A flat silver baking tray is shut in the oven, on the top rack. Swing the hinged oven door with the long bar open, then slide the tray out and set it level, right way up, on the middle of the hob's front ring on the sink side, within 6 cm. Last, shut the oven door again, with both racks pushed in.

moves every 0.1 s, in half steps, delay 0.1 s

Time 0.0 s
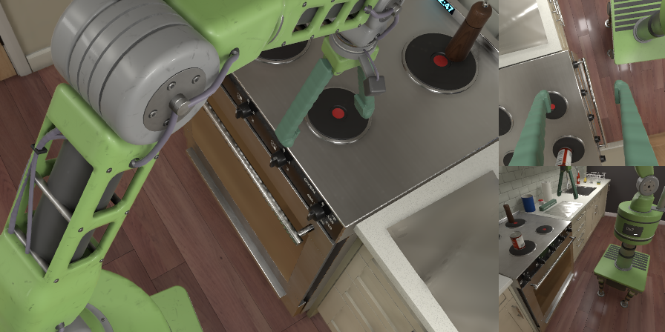C563 R548715383500600500410500457140e484597321

hold
R500506500
R500520500e500518500
R500536500e500536500
R500544500e500544500
R500542500e500542500
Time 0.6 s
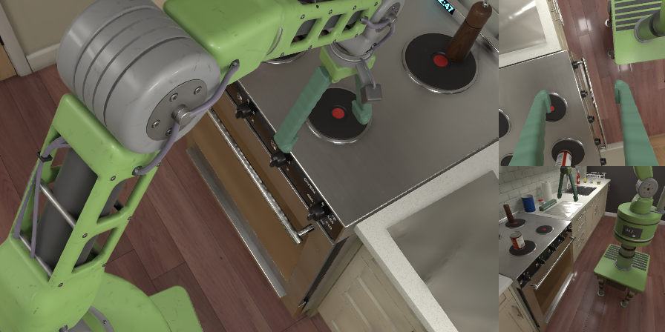C563 R548721383500600500410500457140e484601321

R500536500e500540498
R500524500e498530498
hold
hold
hold
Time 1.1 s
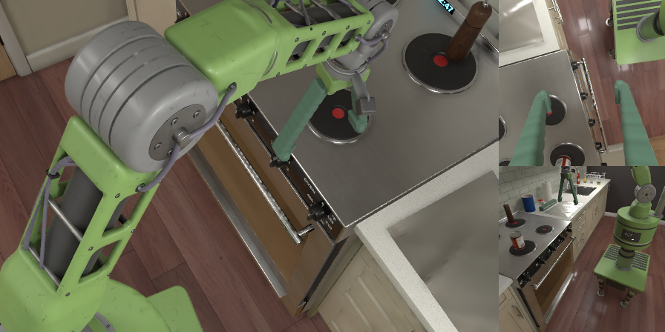C563 R548728383500600500410500457140e484609321

R500502500
hold
R496502503500500500460
R489504508502500498460
R474510516503500496460
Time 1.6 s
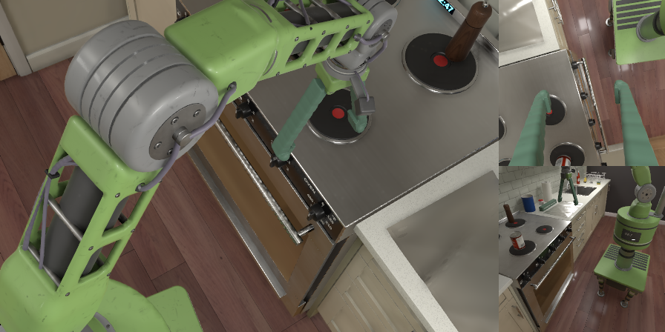C563 R547728384500600500410500457140e484609321

R455518526505498491500
R441526538506498487460
R427530546508498485460
R418532551508496485460
R416534552510496485460
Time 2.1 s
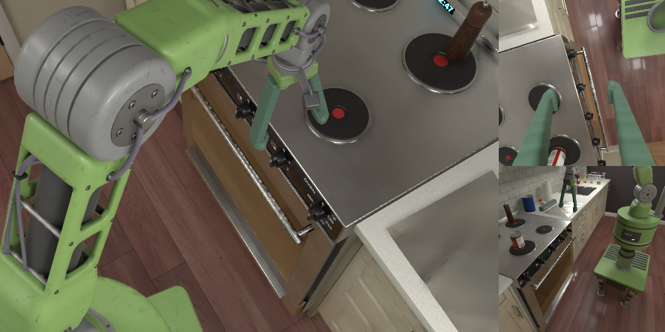C563 R532735393511599506411513456106e474605321

R418538553510498487460
R420540551510498487460
R424544551510496485500
R428552552510496485500
R434560551512496484500
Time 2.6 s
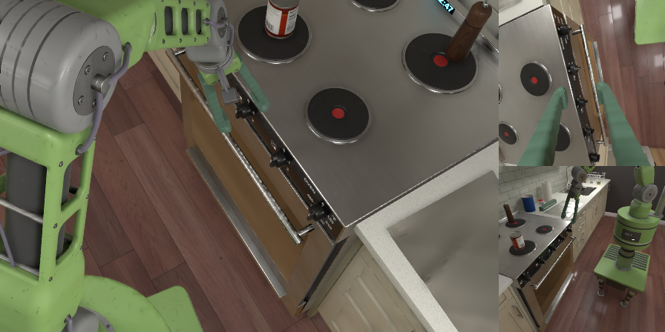C563 R509746408527595515416531455061e462604326

R442568548512496482500
R448574545512498482500
R455578544512498484500
R465584541512496484500
R473588538512496484500
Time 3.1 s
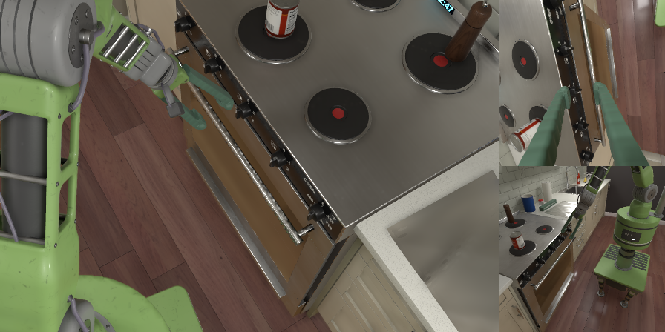C563 R495766421542587524424549456053e453614343

R477590539512496484500
R479592539512496484500
R483592537512496484500
R485592538512496482500
R495592539510498485500
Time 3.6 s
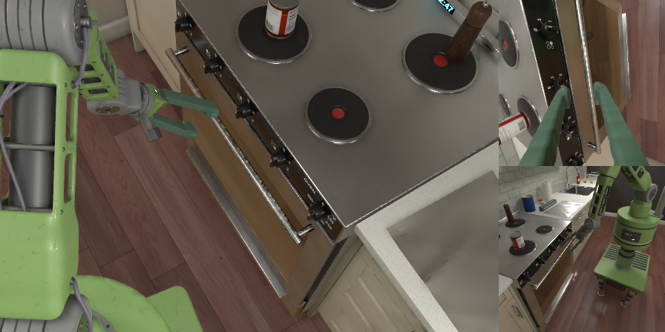C563 R488792431554577534435564459053e444636366

R514590541509498489500
R534584540507498493500
R550574540
R553562535
R546548526
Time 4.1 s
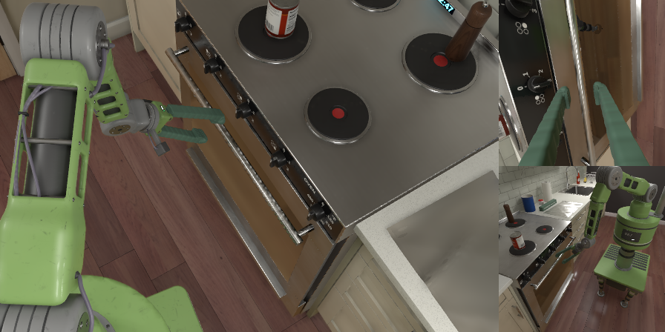C563 R495816442560571538440571462053e444664380

R537534519
R526524515
R517516510
hold
R502500502
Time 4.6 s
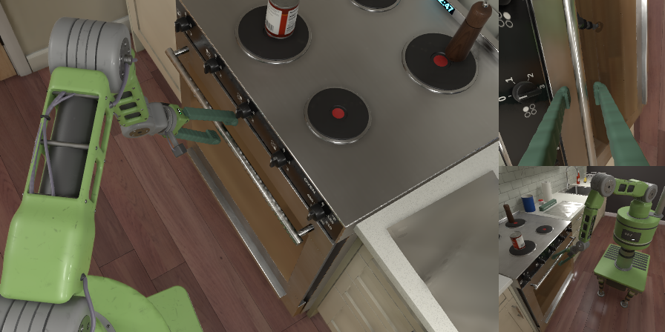C563 R502824446559571538440571462053e450674383

hold
R500500500500500500460
R500500500500500500460
R500500500500500500460
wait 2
R500500500500500500460
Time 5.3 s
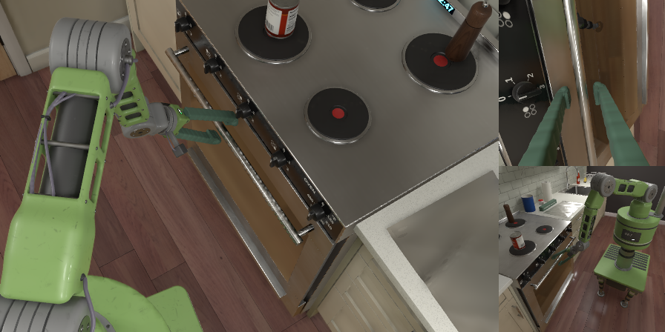C563 R502824446559571538440571462049e451674383

R500500500500500500460
hold
hold
hold
hold
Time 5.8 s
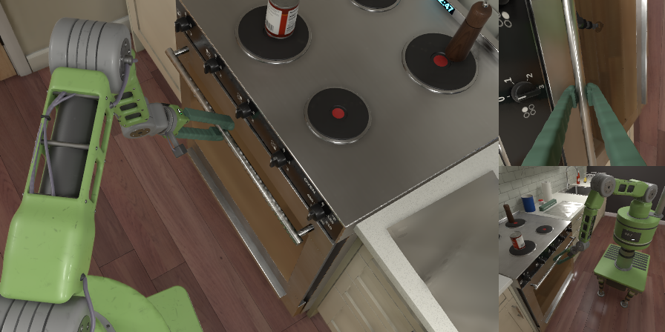C563 R502824446559571538440570462019e451674383

hold
hold
hold
R494498497
R485500492
R469502482502500498500
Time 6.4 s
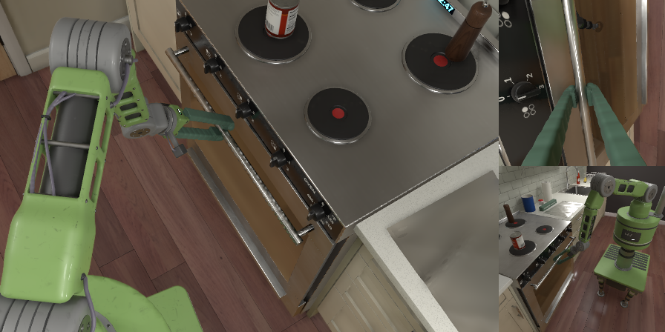C563 R502824446559571538440571462019e451674383

R452504470
R427510455
R410516443500500500500
R403522438
R403528438500500500500
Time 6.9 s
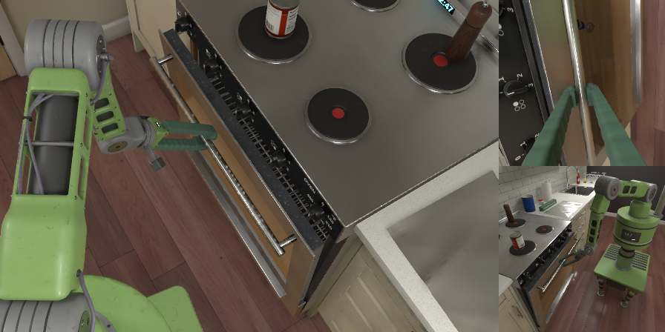C563 R489826437562568540443573463019e441675383

R405532440
R407536442498500502500
R412540445500500502500
R414544447500498500500
R416550447
